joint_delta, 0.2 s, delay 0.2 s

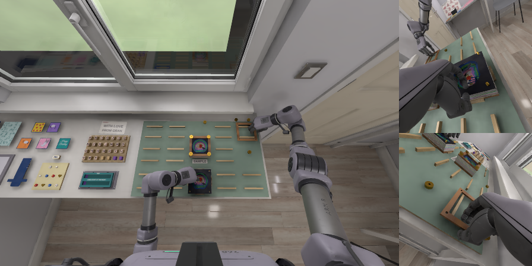R joints 42 25 20 -127 86 56, 535 -353 29, 0 0 -100, 1 100 0, 25, tips 15 27 124, 22 67 125, 5 66 126, -11 40 66, -27 38 59. L joints -25 -5 117 -148 86 104, 239 49 50, -5 0 -100, -28 96 1, 2, tips 15 -32 108, 22 -55 109, 5 -44 66, -12 -42 58, -27 -39 53. Torso joints 667. Base. Head 0 69. Camera 216 0 814, 36 0 -93, 0 -100 0

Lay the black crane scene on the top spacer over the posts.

R500500500500500500491t500505500i500495500m500494500r500500500l500500500 L500500502500501501498t500499499i500498499m500500504r500501504l500500502 B500500500 E499500
